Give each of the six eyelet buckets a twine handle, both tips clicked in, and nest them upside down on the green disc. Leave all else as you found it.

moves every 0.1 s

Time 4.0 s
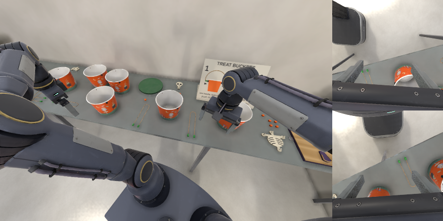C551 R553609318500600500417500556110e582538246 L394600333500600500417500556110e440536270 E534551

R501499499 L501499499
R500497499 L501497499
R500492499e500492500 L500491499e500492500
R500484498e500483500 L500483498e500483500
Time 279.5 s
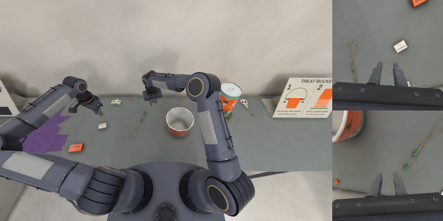C554 R479661377499600506403501474025e533570323 L401649348500600500408500539025e374587275 E500554

R482524507499520501500
R481525507499521501500
R482524507499521501500
R481524506498520500500
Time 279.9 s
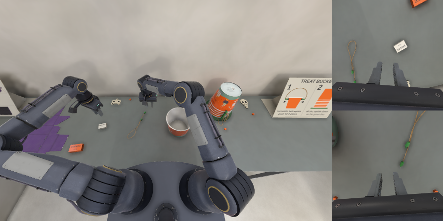C554 R472670380500600504400500500025e523581326 L401649348500600500408500539025e374587275 E500554

R482525506498520500500
R481525506498520501500
R482525507498520501500
R483523507499519500500
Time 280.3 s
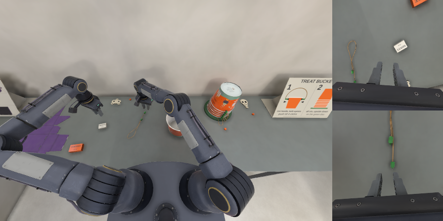C554 R463682383500600500405500532025e513597326 L401649348500600500408500539025e374587275 E500554

R489514503499512500500
hold
hold
hold
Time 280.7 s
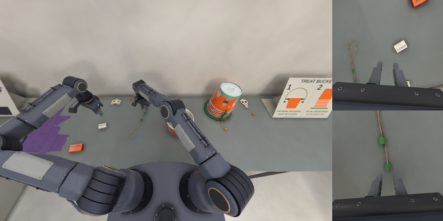C554 R461684384500600499408501539025e509606325 L401649348500600500408500539025e374587275 E500554

hold
R501499499 L501499499
L502499499
hold
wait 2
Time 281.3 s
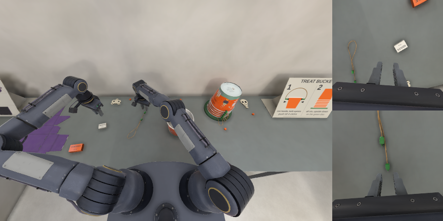C554 R461684384500600499408501538025e509606325 L401649348500600500408500539025e374587275 E500554

R498509491501501500500
R494519485501502500500
R494522486500502500500
R498518492
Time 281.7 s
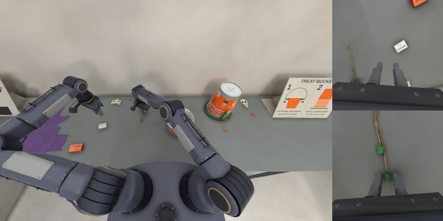C554 R459692380501600500409501540025e508606325 L401649348500600500408500539025e374587275 E500554

R500510496
hold
hold
R501499499500500500475
hold
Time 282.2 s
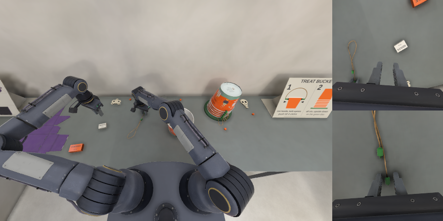C554 R459694380501600500409501541025e508608325 L401649348500600500408500539025e374587275 E500554

hold
hold
hold
hold
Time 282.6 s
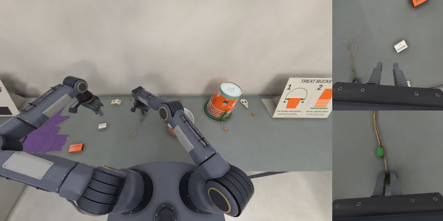C554 R459694380501600500409501541011e508608325 L401649348500600500408500539025e374587275 E500554

hold
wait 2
R502499498
hold
hold
